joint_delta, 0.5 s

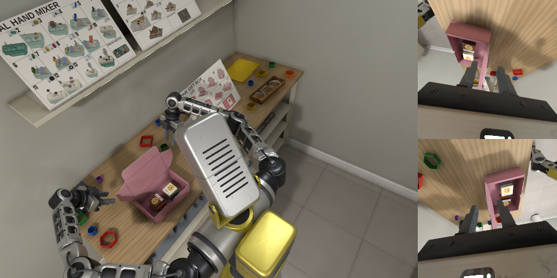R joints 83 30 -61 63 92 -98 -57, 564 -167 239, 0 38 -93, -100 0 0, 41. L joints 87 41 -83 60 121 -81 -73, 566 199 205, 0 -60 -80, 100 0 0, 41. Torso joints 462. Base. Camera -178 262 1133, 50 -45 -74, -75 -66 -10

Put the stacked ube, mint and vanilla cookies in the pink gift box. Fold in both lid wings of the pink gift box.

R475503473528494549522500 L477491488521494546508500 B500500500
